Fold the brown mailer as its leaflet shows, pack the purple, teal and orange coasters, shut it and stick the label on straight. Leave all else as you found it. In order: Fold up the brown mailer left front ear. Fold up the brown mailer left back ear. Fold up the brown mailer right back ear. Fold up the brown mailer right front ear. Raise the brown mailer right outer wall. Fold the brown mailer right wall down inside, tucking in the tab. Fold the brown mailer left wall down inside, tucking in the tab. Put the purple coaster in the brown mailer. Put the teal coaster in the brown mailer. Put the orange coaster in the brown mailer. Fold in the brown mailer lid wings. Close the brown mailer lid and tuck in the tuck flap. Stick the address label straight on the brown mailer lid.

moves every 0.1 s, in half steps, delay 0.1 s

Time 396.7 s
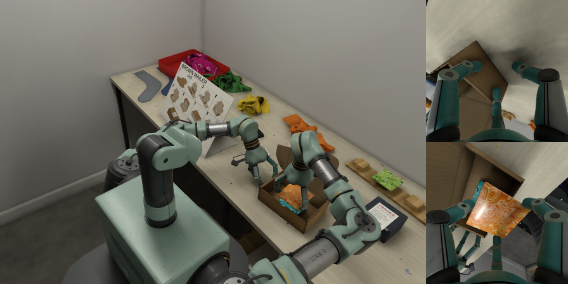C540 R577715436508599507425511435096t500448647i550529647m450529647e588668362 L557739475537586466444550566061t500538647i533480647m466481647e464691481

R500586562496496504500e446542568 L457456525512518490500
R503590544e454544554 L463456515517528485500
R507584520500498502500 L472458505519536483500
R508570506498500504500 L476460501521536481500
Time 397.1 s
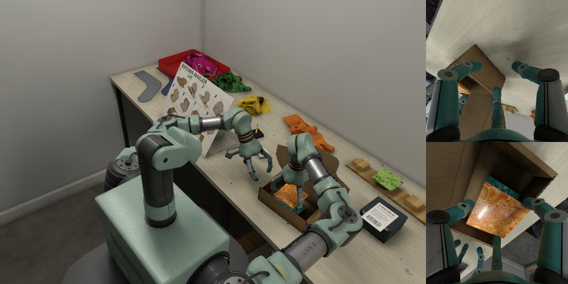C540 R577725445506600505426508433096t500447647i550529647m450528647e581674371 L552733479538586467450549571061t500538647i533481646m466481647e457687483

R506556498498500506500 L478462499521538483500
R502540498496500504500 L476462501521538483500
R498524496 L476462503521538483500
L476462503521538481500
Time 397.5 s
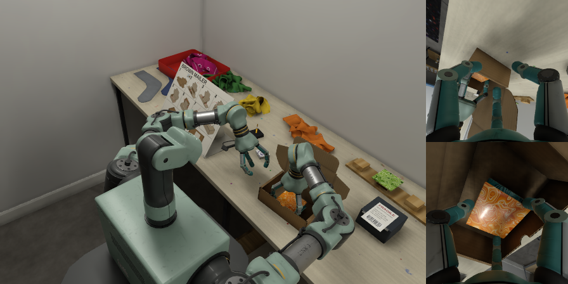C540 R578739447503600503426504433096t500447647i550529647m450528647e579680373 L547725480541586469476543587061t500538647i533481646m466481647e451683485

L476462503521538481500
L476460501521538481500
L476462501521536483500
L480466501517532485500
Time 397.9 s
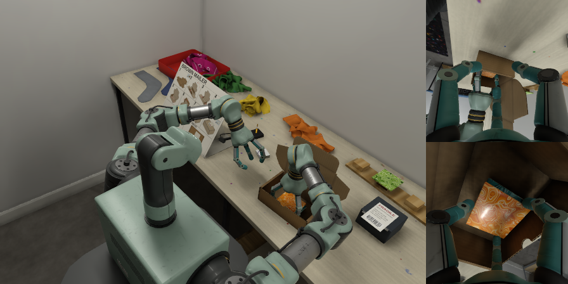C540 R578740447503600502426504432096t500447647i550529647m450528647e579680373 L543718481544585470502532595061t500538647i533481646m466481647e446679486

L486478500510522490500
hold
hold
hold
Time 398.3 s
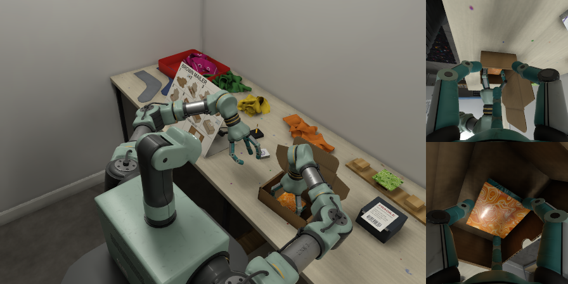C540 R578740447503600502426504432096t500447647i550529647m450529647e579680373 L541714482545584470519524595061t500538647i533481646m466481647e443677487

Rt500490499i507504499m493504499
Rt500488499i509505499m491505499
Rt500488499
R496500496t500494500i507504499m493504499
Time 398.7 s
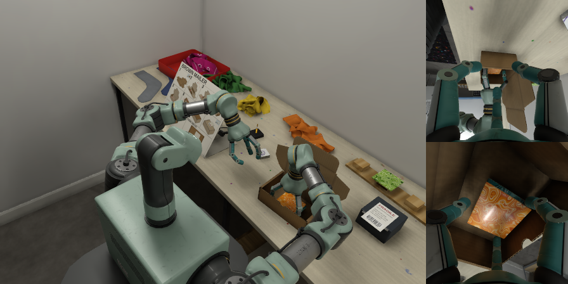C540 R578740447503600502426504432111t500438646i556532646m445532646e579680373 L541714482545584470519524595061t500538647i533481646m466481647e443677487

Rt500500501i503502500m497502500
Rt500503501i500500501m500501501
Rt500503500m501500501
R498500494
Rt500501500
Rt500501500
